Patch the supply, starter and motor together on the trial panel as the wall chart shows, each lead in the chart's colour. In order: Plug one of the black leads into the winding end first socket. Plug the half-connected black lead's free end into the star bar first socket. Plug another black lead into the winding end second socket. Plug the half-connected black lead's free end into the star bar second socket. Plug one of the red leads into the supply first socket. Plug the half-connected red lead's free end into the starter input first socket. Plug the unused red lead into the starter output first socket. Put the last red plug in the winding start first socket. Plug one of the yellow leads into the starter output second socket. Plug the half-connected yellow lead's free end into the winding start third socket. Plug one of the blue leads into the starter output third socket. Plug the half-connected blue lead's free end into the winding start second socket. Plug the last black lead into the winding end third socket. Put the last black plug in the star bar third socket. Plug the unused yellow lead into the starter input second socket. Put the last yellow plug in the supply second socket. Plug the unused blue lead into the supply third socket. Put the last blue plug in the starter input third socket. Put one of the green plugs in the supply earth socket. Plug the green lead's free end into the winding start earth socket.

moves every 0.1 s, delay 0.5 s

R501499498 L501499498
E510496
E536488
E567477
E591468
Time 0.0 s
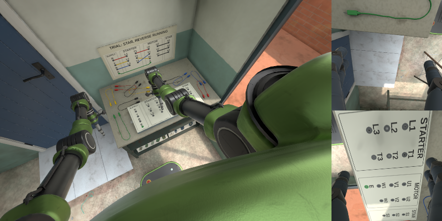C562 R487715385500600500455500589126t500425646i512574647m488574647e516629328 L389715335500600500545500411126t500575645i512426647m488426647e418629278 E473562

E594467
E574474
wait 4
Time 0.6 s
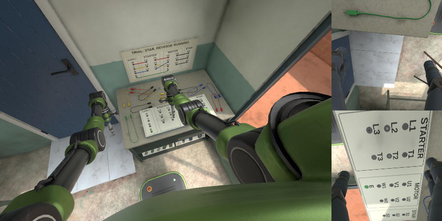C558 R519716383500600500474500597126t500425646i512574647m488574647e535630322 L412716355500600500526500403126t500575645i512426647m488426647e428630293 E485558

hold
hold
hold
R499502506506501503500t500508500i500492500m500492500 Lt500491500i500509500m500509500
R501507511512503506500t500512500i500488500m500488500 L500498500501502499500t500488500i500512500m500512500
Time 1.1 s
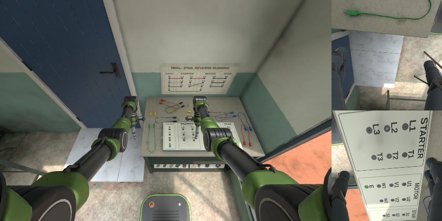C553 R556718373500600500500500600126t500425646i512574647m488574647e557631309 L446718372500600500500500400126t500575645i512426647m488426647e446631309 E500553

R508518504517508510500t500511500i500489500m500489500 L499497508502510497500t500489500i500511500m500511500
R517525490520512513500t500510499i500490499m500490499 L498495518503519494500t500489499i500511499m500511499
R524514476520513509500t500511500i500489500m500489500 L497485528504530491500t500489500i500511500m500511500
R526497468519513502500t500511500i500489500m500489500 L496474533504537489500t500489500i500511500m500511500
R512490453516508495500t500512500i500488500m500488500 L495458538505541489500t500488500i500512500m500512500
R492496436513504491500t500511500i500489500m500489500 L492446543507542490500t500488500i500512500m500512500
R478504420509499490500t500511500i500489500m500489500 L490440549511542492500t500489500i500512500m500512500
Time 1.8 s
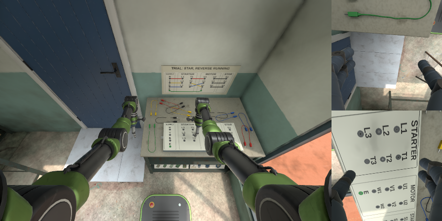C553 R557721375494599511504489599108t500437646i512562647m488562647e558634306 L446718374502600501496501400108t500563646i512438647m488438647e446631309 E500553

R473508412506497490500t500511500i500488500m500488500 L490441554516542494500t500488500i500512500m500512500
R476506408504496492500t500512500i500488500m500488500 L490446557522542495500t500488500i500512500m500512500
R481504406503496493500t500512500i500488500m500488500 L490451558526541497500t500488500i500512500m500512500
R487499406502496494500t500512500i500488500m500488500 L491457555529540498500t500488500i500512500m500512500
R491494405501496495500t500513500i500488500m500488500 L491462552532538500500t500488500i500512500m500512500
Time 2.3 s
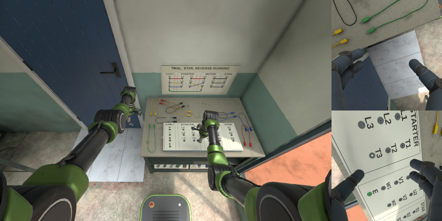C553 R562722361496594533516468593075t500453646i512546647m488546647e560652276 L444706389516599503450511414074t500546646i512455647m488455647e445615322 E500553

R496488406501496496500t500503499i500497499m500497499 L492468546533537501500t500493498i500505499m500505499
R499483407500497496500t500513496i500490497m500490497 L493474540534536502500t500498500i500502500m500502500
R504477408t500504500i500495500m500495500 L495481531533533504500t500496499i500503499m500503499
R507473411499499497500t500513496i500490498m500490498 L496487522530529505500t500484495i500513497m500513497
R510476420500503499500t500498501i500501501m500501501 L498492514526523504500t500497500i500504500m500504500
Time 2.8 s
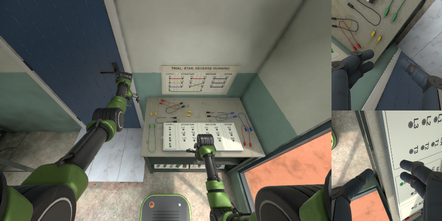C553 R554724326504592539508461592041t500470646i512529647m488529647e557658238 L441686412528594519415534459040t500529646i512472647m488472647e444614323 E500553

R511482432502507502500t500505499i500496499m500496499 L499495507520518504500t500490497i500508498m500508498
R508491446504509504500t500495502i500502501m500502501 L500497503514511502500t500507503i500496502m500496502
R504498457505510506500t500497502 Lt500505502
R500501470i500502501m500502501
R499502482503504503500
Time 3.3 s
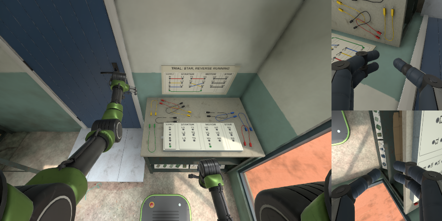C553 R555717292507592539503461592018t500483643i512518645m488518645e562650204 L439678427539583541408536515017t500516643i512482645m488482645e441624316 E500553

L500500499
hold
hold
hold
hold
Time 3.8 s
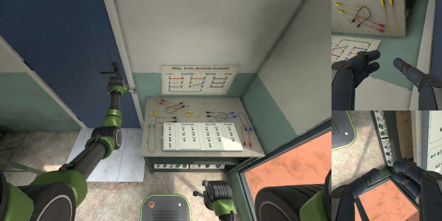C553 R557714274507590542515457589023t500479646i512519646m488519646e560636183 L439677429542577548410530532023t500520645i512480647m488480647e440630311 E500553

hold
hold
R501500498 L501498498
hold
hold
L500499498
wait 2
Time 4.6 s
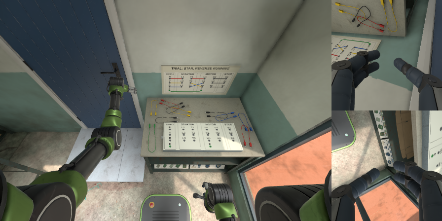C553 R557714272506590543515456589023t500479646i512519646m488519646e560634181 L439677429543577548410530532024t500521645i512480647m488480647e440630310 E500553

hold
R500500499
R500503499e500504501 L500502499e500503501
R500508499e500509501 L500507499e500507501
R500514499e500515501 L500513499e500514501
R500520499e500521501 L500519499e500520501
R500525499e500526501 L500525499e500525501
R500531499e500530502 L501530499e500528500
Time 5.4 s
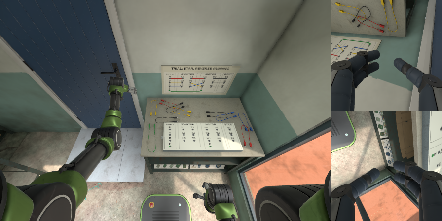C553 R557714272507590543515456589023t500479646i512519646m488519646e559634180 L439677428543577548410530532024t500521645i512480647m488480647e440630310 E500553

R500534499e500531502 L501534499e500529500
R500535499e500531502 L501534499e500529500
R500533499e500531502 L500532499e500529500
R500531499e500531501 L500530499e500529500
R500530499e500531501 L500529499e500530500
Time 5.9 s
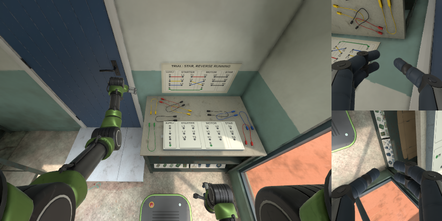C553 R557715272506590543515456589023t500479646i512519646m488519646e559633180 L439677428543577548410530532024t500521645i512480647m488480647e440629310 E500553

R500530499e500531501 L500530499e500530500
R500529499e500531501 L500529499e500530500
R500529500e499531501 L500529499e500530500
R500530500e499531501 L500529499e500530500
R500529499e499531501 L500529499e500530500
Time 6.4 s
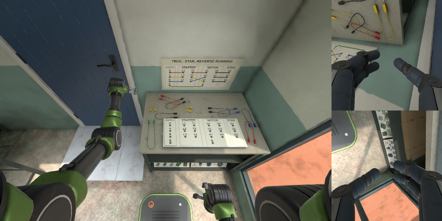C553 R557716272506590543515456589023t500479646i512519646m488519646e559633181 L439678429543577548410530532024t500521645i512480647m488480647e440629310 E500553

R500530499e500531501 L500530499e500530500
R500530499e500531501 L500530499e500530500
R500529499e500531501 L500529499e500530500
R500529499e500531501 L500528499e500530500
R500529499e500531501 L500528499e500530500
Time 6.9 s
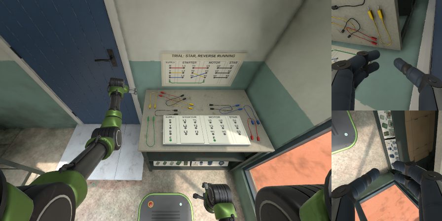C553 R557716272506590543515456589023t500479646i512519646m488519646e559633181 L439678429543577548410530532024t500521645i512480647m488480647e440629310 E500553

R500531499e499531501 L500530499e500530500
R500530499e499531501 L500529499e500530500
R500530499e499531501 L501529499e500530500
R500530500e500531501 L501529499e500530500
R500530499e500531501 L501529499e500530500
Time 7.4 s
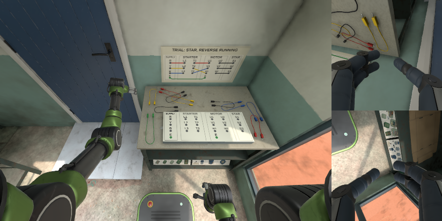C553 R557716272506590543515456589023t500479646i512519646m488519646e559633181 L439678429543577548410530532024t500521645i512480647m488480647e440629310 E500553

R500531499e500531501 L500530499e500530500
R500529499e500531501 L500528499e500530500
R500525499e499530500 L500525499e500530500
R500520499e499526500 L500519499e500526500
R500514499e499519500 L500513499e500519500
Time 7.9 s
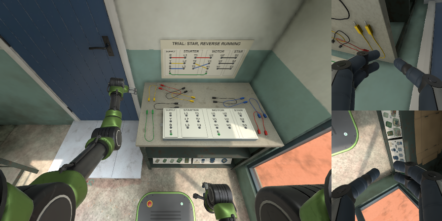C553 R557716272506590543515456589023t500479646i512519646m488519646e559633181 L439678429543577548410530532024t500521645i512480647m488480647e440629310 E500553

L500507499
hold
hold
hold
B501499498
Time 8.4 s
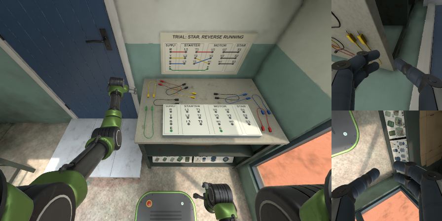C553 R557714272506590543515456589023t500479646i512519646m488519646e559633180 L439677429543577548410530532024t500521645i512480647m488480647e440629310 E500553

B505492489
B512480472
B520466454
B526456441
B528451434
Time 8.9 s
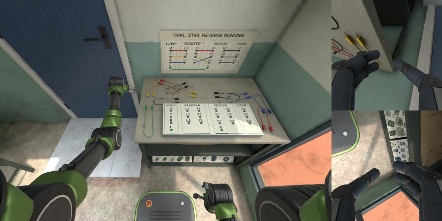C553 R557714272506590543515456589023t500479646i512519646m488519646e560634180 L439677429543577548410530532024t500521645i512480647m488480647e440630310 E500553

B528452434
R500499498500500500500 B525457441
B519467454
B511480471
hold
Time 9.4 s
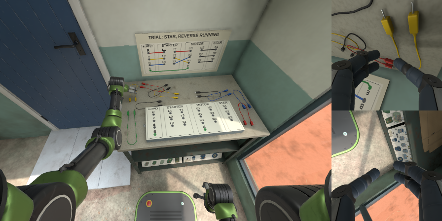C553 R558714272507590543516456589023t500479646i512519646m488519646e558634180 L440677429543577548410530532024t500521645i512480647m488480647e436630307 E500553

hold
hold
hold
hold
hold
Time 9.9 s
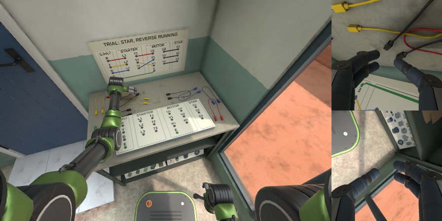C553 R556714271506590543516457589023t500479646i512519646m488519646e557633179 L437676428542577548410530531024t500521645i512480647m488480647e437631309 E500553

hold
hold
hold
hold
hold
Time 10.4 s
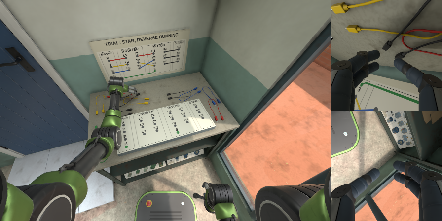C553 R557714272507590543516457589023t500479646i512519646m488519646e559634180 L439677429543577548410530532024t500521645i512480647m488480647e440630310 E500553

hold
L504506503
L508512507501500501500
L512518510
L513520512502501501500
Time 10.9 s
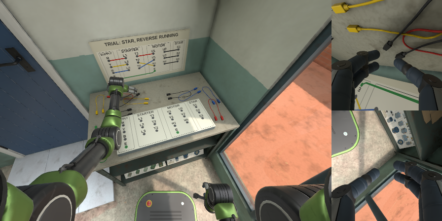C553 R557714272507590543516457589023t500479646i512519646m488519646e559634180 L439677429543577548410530532024t500521645i512480647m488480647e440630310 E500553

L511520510
L509520508
L506517505
L504514503
L502509501
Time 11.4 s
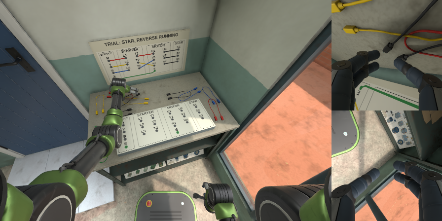C553 R557714272507590543516457589023t500479646i512519646m488519646e559634180 L441680431542577548410529532024t500521645i512480647m488480647e440629312 E500553

hold
hold
Lt500497501i500505500m500505500
Lt500496501
Li500506500m500506500
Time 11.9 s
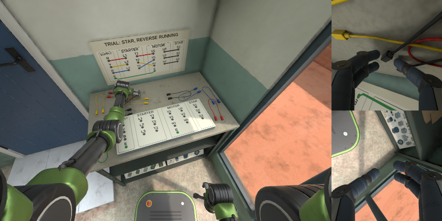C553 R557714272507590543516457589023t500479646i512519646m488519646e559634180 L444688434542576549410529533024t500521645i512480647m488480647e442624316 E500553

Lt500495500i500506500m500506500
Lt500495500i500506500m500506500
Lt500495500i500506500m500506500
Lt500501500i500501500m500506500
L500501499t500501500i500501499m500506500
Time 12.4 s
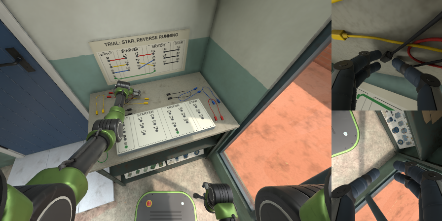C553 R557714272507590543516457589023t500479646i512519646m488519646e559634181 L444688434542576549410528533016t500517645i512484647m488484647e442624317 E500553

Lt500494498i500507497m500504498
Lt500480491i500517493m500512494
Lt500470482i500525488m500521488
Lt500468479i500528485m500523487
Lt500471481i500530484m500515492
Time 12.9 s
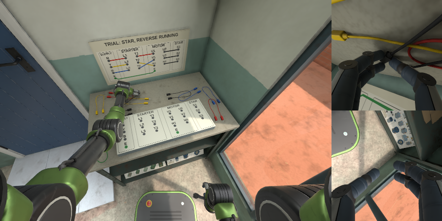C553 R557714272507590543516457589023t500479646i512519646m488519646e559634181 L444688434542576549410529533006t500513646i512488648m488491647e442624317 E500553

Lt500478487i500530484
L500501498t500476485i500533482m500513492
hold
L500502498
Lt500476486
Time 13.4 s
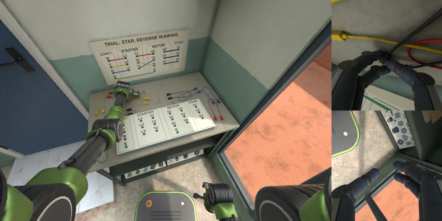C553 R557714272507590543516457589023t500479646i512519646m488519646e559634181 L444688434542576549410529533000t500506642i512486648m488502642e442623317 E500553

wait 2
L506493502500503505500
L512483507500507510500
L524470513501513516500
L534459517503517520500t500481490i500529484m500509495
L548454520505521523500t500487494i500525488m500505498
L558454521507523524500t500492498i500521491m500501500
L566456521509524524500t500492498i500520491m500500499
L570461519511524523500t500491497m500501499
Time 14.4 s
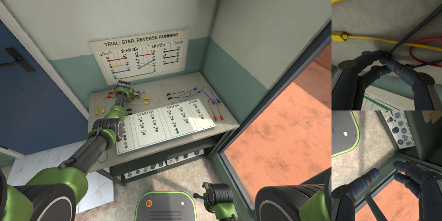C553 R557714272507590543516457589023t500479646i512519646m488519646e559634181 L445687435541578548410526535000t500506643i512487648m488503641e443623317 E500553

L574465515512524521500
L577468510512525521500
L579472503511524522500
L580475495509524524500
L579480484507521526500
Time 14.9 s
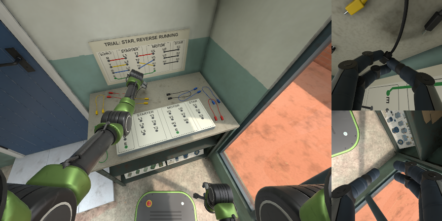C553 R557714272507590543516457589023t500479646i512519646m488519646e559634180 L462672443529585543419498559000t500509644i512487648m488502643e453616322 E500553

L577482474505519528500
L572485461503516531500
L566489450501513533500
L557493440500510534500
L548497432499508534500t500488494i500520490m500503498
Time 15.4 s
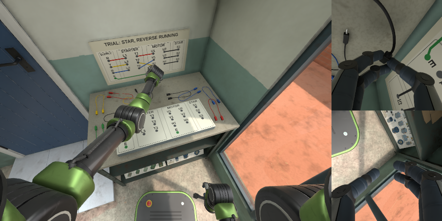C553 R557714272507590543516457589023t500479646i512519646m488519646e559634180 L491660447518586548447468578000t500509645i512487648m488501642e468610323 E500553

L538503426498506534500t500485492i500523488m500505497
L530508422497506534500t500482490i500525487m500508496
L523515421496507535500t500480489i500528485m500510495
L518522423495509535500t500477487i500530483m500511493
L513528431495510532500t500475485i500533481m500513492
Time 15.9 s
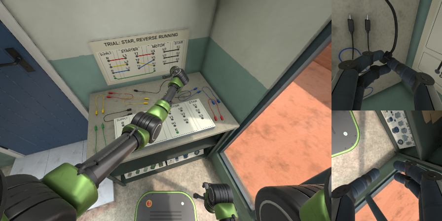C553 R557714272506590543516457589023t500479646i512519646m488519646e559634180 L519655430490586549485450585000t500509645i512487648m488501642e486617311 E500553

L510531441495511528500
L506529455495510522500
L504525467496509516500t500480489i500530484m500508496
L502517480497506510500t500485493i500526487m500504498
Lt500491497i500521490m500500501
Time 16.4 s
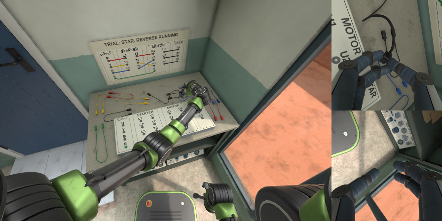C553 R557714272506590543516457589023t500479646i512519646m488519646e559634181 L529658405460578549513452587000t500508644i512487647m488503642e492627297 E500553

Lt500492497
Lt500491496
hold
hold
L499499499
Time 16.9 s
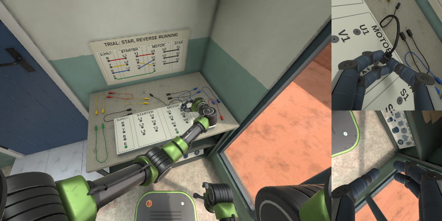C553 R557714272506590543516457589023t500479646i512519646m488519646e559634181 L532669387445567551537465586000t500508644i512487647m488504642e492635286 E500553

hold
L498499499
hold
hold
L498499499
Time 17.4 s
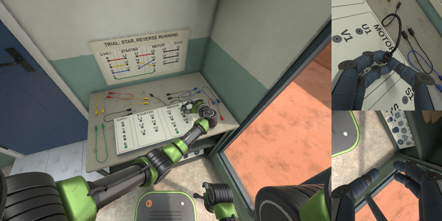C553 R557714272506590543516457589023t500479646i512519646m488519646e559634181 L532670387445566551539466586000t500509645i512488647m488503643e492635285 E500553

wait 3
L498505502498500503500
L497510503497500505500
L497511503
L497510502
L498508500499500501500
L498507500
L499507499
